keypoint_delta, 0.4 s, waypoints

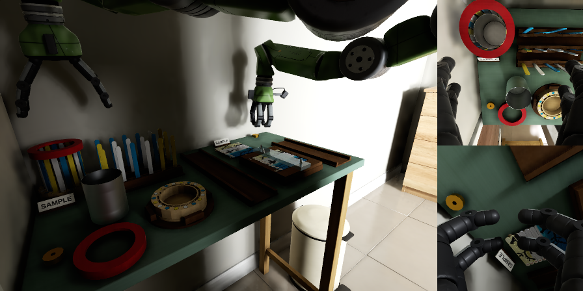R 145 213 811, -8 100 -1, 9 0 -100, 19, tips 18 -18 130, 18 16 130, -18 16 130, -18 -16 130. L -322 57 474, -9 98 15, 84 0 54, 126, tips 18 74 146, 18 -74 147, -18 -74 147, -18 74 147. Base. Camera 280, -1 33 95, 100 4 0

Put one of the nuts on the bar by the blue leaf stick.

R502501556528499516465499527t500501501i500501501m500502501r500499501 L500500500t500500500i500500500m500500500r500500500 B500500500
